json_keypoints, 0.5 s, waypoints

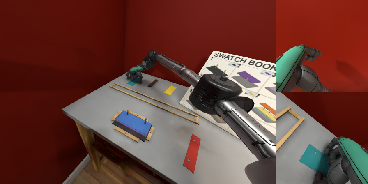R 782 -222 -3, 0 -1 -100, 72 69 -1, 28, tips 16 18 107, 16 77 107, 6 43 73, -10 40 65, -21 39 58. L 340 349 333, 72 -40 -57, -43 -90 9, 96, tips 15 12 123, 21 -106 124, 4 -106 125, -13 -107 122, -28 -104 102. Base. Head -20 14. Camera 257 -32 308, 75 -33 -57, -32 -94 13
{"right": {"points": [782.4, -220.5, 116.5, 765.1, -238.4, -3.2, 799.6, -205.6, -3.7], "thumb": [16.2, 17.7, 106.9], "index": [16.0, 77.0, 107.3], "middle": [6.2, 43.5, 72.7], "ring": [-10.0, 40.2, 64.8], "little": [-21.1, 39.3, 58.1]}, "left": {"points": [253.1, 397.0, 400.8, 314.9, 296.9, 338.1, 364.3, 401.3, 327.5], "thumb": [15.1, 12.0, 123.1], "index": [21.1, -105.6, 124.2], "middle": [4.0, -106.2, 125.3], "ring": [-12.6, -106.9, 121.5], "little": [-28.1, -104.4, 102.2]}, "base": [0.0, 0.0, 0.000], "head": [-0.350, 0.250]}

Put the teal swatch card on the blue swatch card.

{"right": {"points": [782.3, -220.1, 140.3, 770.2, -233.0, 20.5, 793.9, -210.5, 20.1], "thumb": [16.3, 24.6, 105.7], "index": [17.0, 69.8, 105.6], "middle": [6.2, 43.5, 66.9], "ring": [-10.0, 40.1, 59.0], "little": [-20.1, 40.5, 53.9]}, "left": {"points": [253.2, 397.1, 401.0, 315.1, 297.0, 338.3, 364.5, 401.4, 327.7]}, "head": [-0.348, 0.250]}
